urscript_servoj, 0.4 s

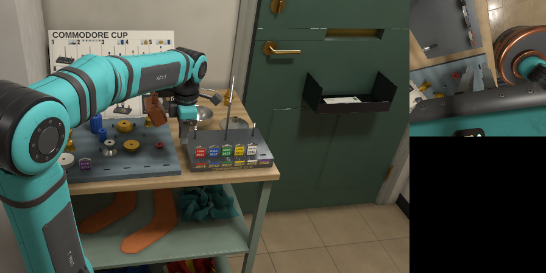R joints 23 -11 117 0 74 -128, 493 -188 899, 0 -1 -100, -97 -26 0, 19. Camera -502 -244 1590, 82 0 -57, 5 -100 8
servoj([0.4065, -0.1944, 2.0456, -0.0070, 1.2865, -2.2380])
rq_move(211)

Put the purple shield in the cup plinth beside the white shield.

servoj([0.1274, -0.3200, 2.1609, 0.0035, 1.2954, -1.9702])
